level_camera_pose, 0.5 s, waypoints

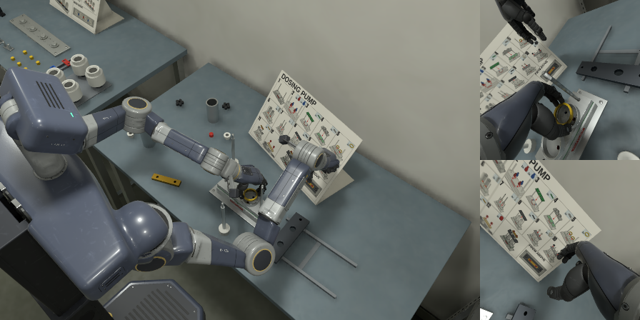R 245 1070 766, -1 100 -1, 68 1 74, 61, tips 15 9 125, 23 85 126, 6 85 125, -10 40 66, -22 39 60. L 33 1161 743, 0 100 0, -95 0 -31, 44, tips 15 -14 125, 23 -73 125, 6 -74 125, -10 -43 56, -22 -41 51. Base. Camera 2123, 0 79 61, 100 0 0
R561768442499600499568501574061t500500500i500500500m500500500r500500500l500500500 L508790436500600500405500469044t500500500i500500500m500500500r500500500l500500500 B500500500

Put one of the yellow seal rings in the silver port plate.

R561768442500600499568501574062i500501499m500501500r500500501l501500500 L508790436500600500405500469030t500490499i500504500m500504499l501500501
